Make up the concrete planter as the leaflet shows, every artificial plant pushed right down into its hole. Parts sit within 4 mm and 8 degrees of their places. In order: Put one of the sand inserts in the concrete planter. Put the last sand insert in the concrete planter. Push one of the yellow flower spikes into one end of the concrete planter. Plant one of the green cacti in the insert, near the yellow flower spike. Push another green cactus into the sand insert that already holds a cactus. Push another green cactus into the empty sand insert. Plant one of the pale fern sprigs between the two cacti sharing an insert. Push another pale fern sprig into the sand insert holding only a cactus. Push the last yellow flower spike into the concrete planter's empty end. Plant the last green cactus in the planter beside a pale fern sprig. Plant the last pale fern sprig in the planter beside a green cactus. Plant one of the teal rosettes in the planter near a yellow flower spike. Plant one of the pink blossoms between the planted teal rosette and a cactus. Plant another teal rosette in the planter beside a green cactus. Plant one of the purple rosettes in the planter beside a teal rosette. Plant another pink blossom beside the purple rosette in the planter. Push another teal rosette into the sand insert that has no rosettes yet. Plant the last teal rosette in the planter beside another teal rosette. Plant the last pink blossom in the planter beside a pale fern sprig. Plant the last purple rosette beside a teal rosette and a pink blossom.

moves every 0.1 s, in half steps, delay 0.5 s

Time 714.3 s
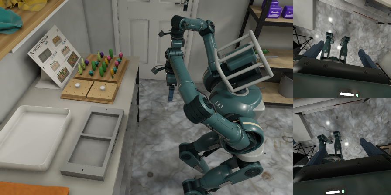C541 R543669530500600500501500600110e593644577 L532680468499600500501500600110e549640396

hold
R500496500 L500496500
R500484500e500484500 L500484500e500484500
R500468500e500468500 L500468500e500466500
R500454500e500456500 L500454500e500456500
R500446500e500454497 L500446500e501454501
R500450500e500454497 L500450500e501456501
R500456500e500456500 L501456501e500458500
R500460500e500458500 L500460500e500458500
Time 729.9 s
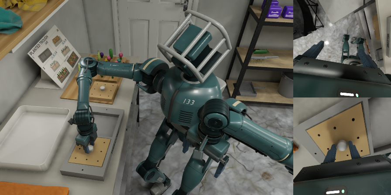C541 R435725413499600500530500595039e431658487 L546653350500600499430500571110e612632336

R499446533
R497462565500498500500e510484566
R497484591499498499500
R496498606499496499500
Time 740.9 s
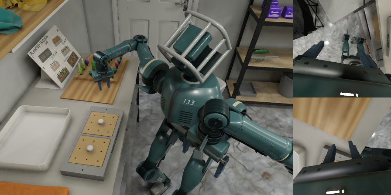C541 R441709511498599510589497546040e492662560 L546653350500600499430500571110e612632336

R507496581503538503500
R507496583504538501500e540500500
R507496589504538501500e533502499
R507498595504536501500e533500499
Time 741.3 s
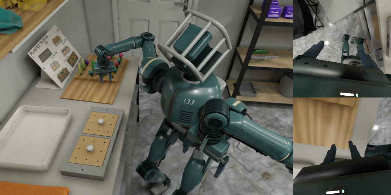C541 R442708526501599513598497520040e503658561 L546653350500600499430500571110e612632336

R509500593504532501500e523496497
R507502583504526501500e518502499
R504506561504518501500e510500499
R503508537501510501500e504498499
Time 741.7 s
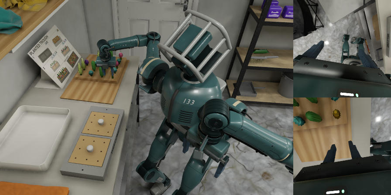C541 R444708543503599514600498493040e512657561 L546653350500600499430500571110e612632336

R501506516e503504500
Re500500500
hold
hold
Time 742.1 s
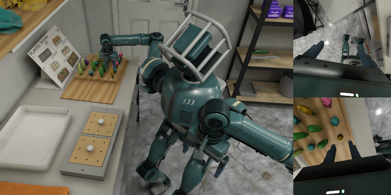C541 R445708562505599515596499471040e517657561 L546653350500600499430500571110e612632336

R497518500
R497536500
R497556500501502499500
R499564499e494526503
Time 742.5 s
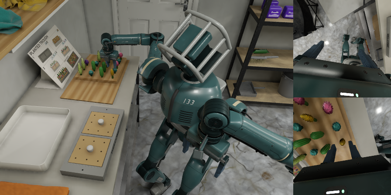C541 R446709565505599515595500468040e518657561 L546653350500600499430500571110e612632336

R499554499
R500536500
R500518500
R500506500
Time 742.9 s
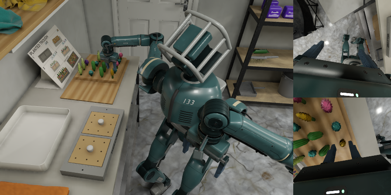C541 R445714565505599516595500468040e517658561 L546653350500600499430500571110e612632336

R500500500
R500498500500498500460
hold
R500500500500500500500
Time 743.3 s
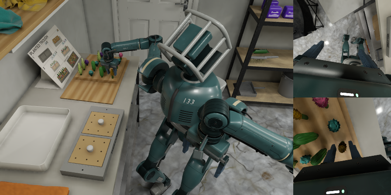C541 R445724565506598516595499468040e516662561 L546653350500600499430500571110e612632336

hold
hold
hold
R500498500
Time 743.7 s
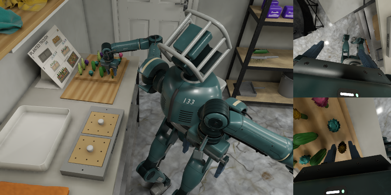C541 R445724565506598516595500468034e516662561 L546653350500600499430500571110e612632336

R500484500
R500466500
R500444497500498500500
R500432489500494500500e504484499
R497442460500488500500
R493464431500482500500
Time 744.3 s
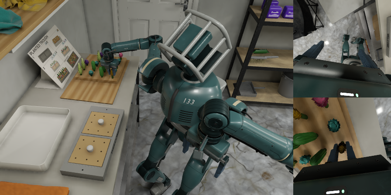C541 R445724565506598516595500468023e516662561 L546653350500600499430500571110e612632336

R489482404500474500500
R487492394499470499500e462498501
R487496385499466499500e452506503
R487498385500466500500
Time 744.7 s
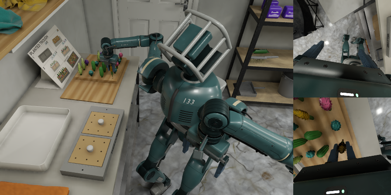C541 R445714564505599516595500470023e517658561 L546653350500600499430500571110e612632336

R487498388500464500500
R489498390499462499500
R489496395497460500500e421510489
R489496398499460501500
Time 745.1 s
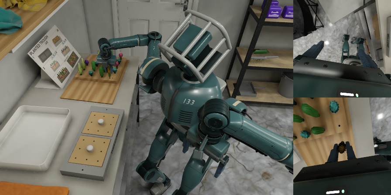C541 R443708546502598517599500487023e513657561 L546653350500600499430500571110e612632336

R489498401500460500500
R491498404499462499500
R490496405499462499500
R490498408500462500500
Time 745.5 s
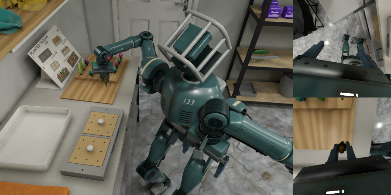C541 R440707523498598518599500513023e499656561 L546653350500600499430500571110e612632336

R491498410500462500500
R491498410499462501500
R491498410500462500500
R493498411500462500500
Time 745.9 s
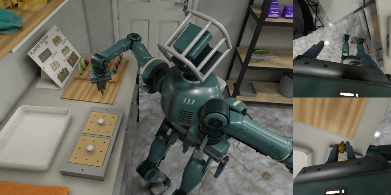C541 R438707502493598516592500540023e481658557 L546653350500600499430500571110e612632336

R494496407499460499500
R496496408499460499500
R493496408500462500500
R494498407499462501500
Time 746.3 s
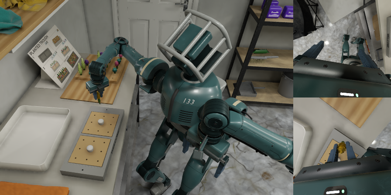C541 R436706482489598514577500564024e462660547 L546653350500600499430500571110e612632336

R494498404499462501500
R494498404499462501500
R496498402500462500500e465506411
R494496398500460500500
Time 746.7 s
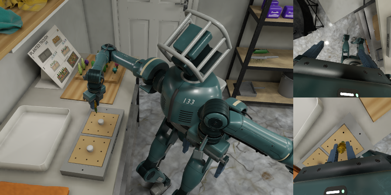C541 R435705463486598510556499583024e447664532 L546653350500600499430500571110e612632336

R496494394500460500500e476492408
R496496391499462499500e483482410
R494498387497464500500
R493500385499464501500
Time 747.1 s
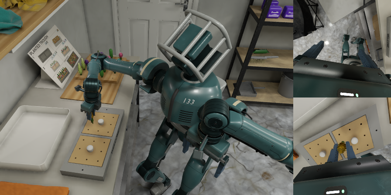C541 R434705443483598506531500595024e436668513 L546653350500600499430500571110e612632336

R494506384499466501500
R496512385499468501500
R496524400499474501500
R496534419499480501500
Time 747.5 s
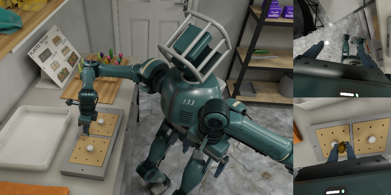C541 R433704422483598502503499600024e431666493 L546653350500600499430500571110e612632336

R496536451497486500500
R497530477497492500500
R499518496
hold
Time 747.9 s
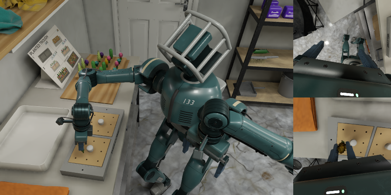C541 R431705398483598498479499598024e431666472 L546653350500600499430500571110e612632336

R499502501500500500500
hold
R500502500
R504506499
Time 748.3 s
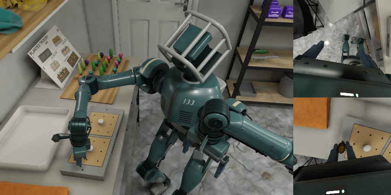C541 R431711386483598495468499595024e433668463 L546653350500600499430500571110e612632336

R507514499501500499500
R506520500
R503522500
R500526500
R500528500
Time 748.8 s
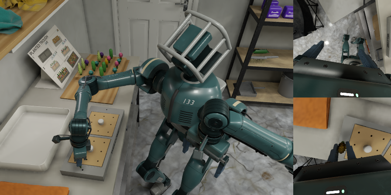C541 R431712386483598495468499595024e433669463 L546653350500600499430500571110e612632336

R499528501500500500500
R499522501
hold
R499510501
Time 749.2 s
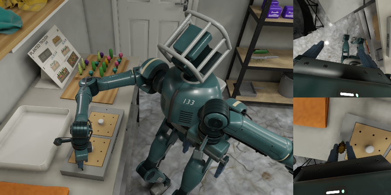C541 R432716386483598495468499595024e434670463 L546653350500600499430500571110e612632336

hold
hold
R499510501500500500510
hold
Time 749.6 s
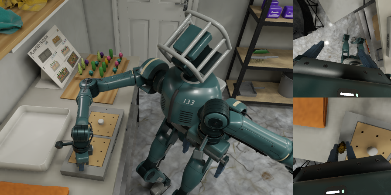C541 R432720386483598495467500595024e434673463 L546653350500600499430500571110e612632336

hold
hold
R501486499
R500468500
R500444500
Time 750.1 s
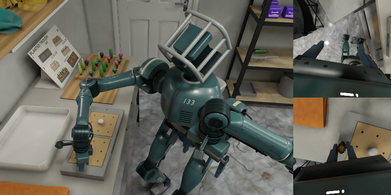C541 R432721386483598495467500595031e434673463 L546653350500600499430500571110e612632336

R500422503501500499500
R499420516501502499500
R499440541501506499500
R497468571499508499500
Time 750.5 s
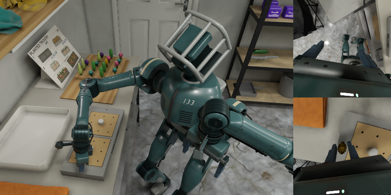C541 R431720386483598494467500595034e434673463 L546653350500600499430500571110e612632336

R496486595499510499500
R495496610500512497500
R496502612501514496500
R496502612501514496500
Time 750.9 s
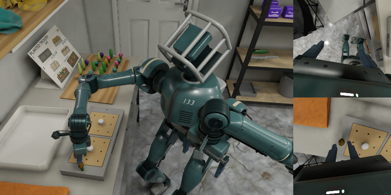C541 R432706388484599495468499595034e433666464 L546653350500600499430500571110e612632336

R496502612501516496500
R496500615501518496500
R496502615501518496500
R496500612500518497500
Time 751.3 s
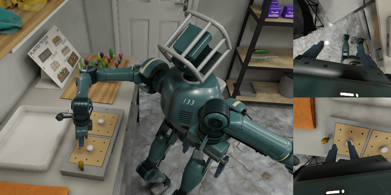C541 R431702408484599495476501597034e431666480 L546653350500600499430500571110e612632336

R496502612500518497500
R496500612501518496500
R496500612500518494500
R496500612500520494500
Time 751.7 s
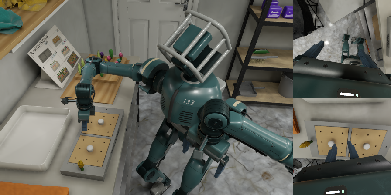C541 R430703431487599497487501599034e433666503 L546653350500600499430500571110e612632336

R497500610501520496500
R497500613501520496500
R496500612501520496500e589492572
R496500612500520497506e591494559
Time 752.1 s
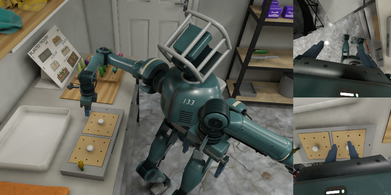C541 R429703455489599498500502600034e443665526 L546653350500600499430500571110e612632336

R496500612500520497500e591496551
R496502612501518496500e582500539
R496502612501518496500
R496500612501518496500
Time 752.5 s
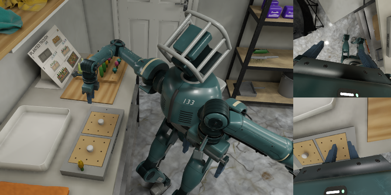C541 R429703478492600499514502599034e460662545 L546653350500600499430500571110e612632336

R497500613501518496500
R496500612500518497500
R496500612500518497500e550500510
R496500609500516497500e538506507
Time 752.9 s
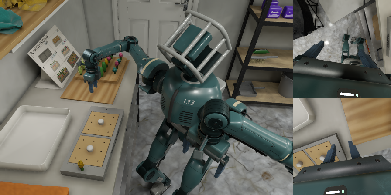C541 R428703501494600500528502596040e478661556 L546653350500600499430500571110e612632336

R496500609500514497500
R496500612500514497500
R496502612503514497500
R496504603503512497500
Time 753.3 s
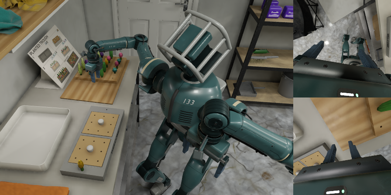C541 R427703525497600500540502592040e493660560 L546653350500600499430500571110e612632336

R496506592501508499500e500502500
R496508572500506500500
R499510547
R499508524503502500500
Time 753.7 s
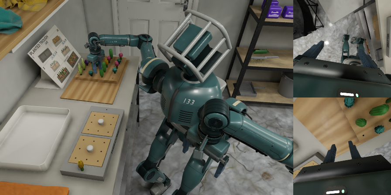C541 R427704548499600499550501587040e500661561 L546653350500600499430500571110e612632336

hold
hold
hold
R501512499
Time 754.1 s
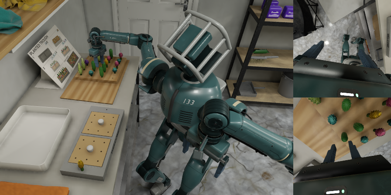C541 R426705565500600499555501584040e500660561 L546653350500600499430500571110e612632336

R501524499
R500542500
R500556500499500501500
R501556501e507522501
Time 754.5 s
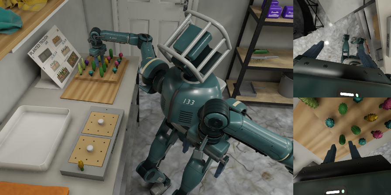C541 R426706567500600500555500583040e500660561 L546653350500600499430500571110e612632336

R501546501e504520501
R500534500e499512501
R500522497e499506499
R501510499
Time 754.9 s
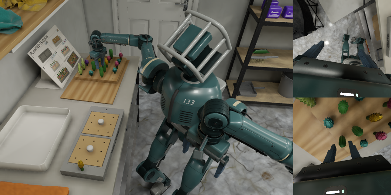C541 R426712567500600500555500583040e500661561 L546653350500600499430500571110e612632336

R500504500
hold
R500500500500500500460
hold
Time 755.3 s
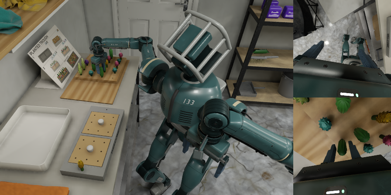C541 R426721567500600500555500583040e501665561 L546653350500600499430500571110e612632336

hold
hold
hold
hold
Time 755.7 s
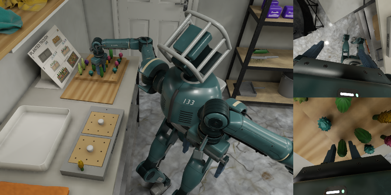C541 R426722567500600500555500583040e501665561 L546653350500600499430500571110e612632336

R500496500
R500482500
R499466499
R499444496
R499432487e494486500
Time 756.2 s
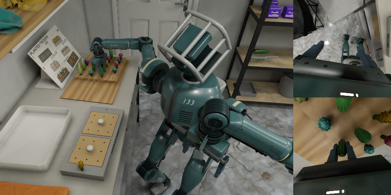C541 R426722567500600500555500583024e501665561 L546653350500600499430500571110e612632336

R500446460500498500500
R497468429
R497488404
R496494388499498499500
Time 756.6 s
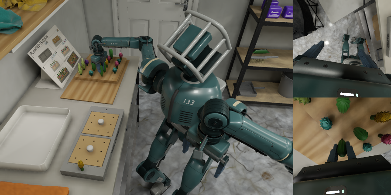C541 R426717567500600500555500583024e501664561 L546653350500600499430500571110e612632336

R497500384499496499500e470504496
R497502387
R497502384500496500500
R496498385
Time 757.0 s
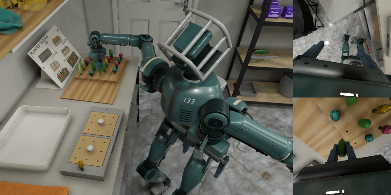C541 R426707557500600500554500584024e501661561 L546653350500600499430500571110e613631336

R496500383497496500500e441506486
R496502385497496500500
R496502385500494500500
R496500385
